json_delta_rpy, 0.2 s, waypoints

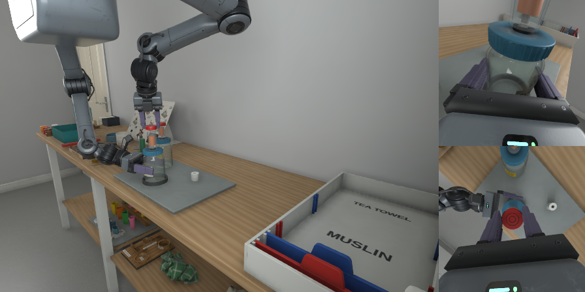R 256 55 242, 21 29 -93, 82 -58 0, 41. L 257 46 73, 54 -83 -17, -84 -54 0, 86. Camera -228 -781 416, 69 67 -27, 70 -71 0

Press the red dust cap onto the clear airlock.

{"right": {"position": {"x": 0.2, "y": -0.1, "z": 0.2}, "rotation": {"roll": 0.3, "pitch": 0.2, "yaw": -0.6}, "grip": 0.33}, "left": {"position": {"x": 0.1, "y": 0.6, "z": 0.2}, "rotation": {"roll": 0.5, "pitch": 0.4, "yaw": -0.2}, "grip": 0.74}}
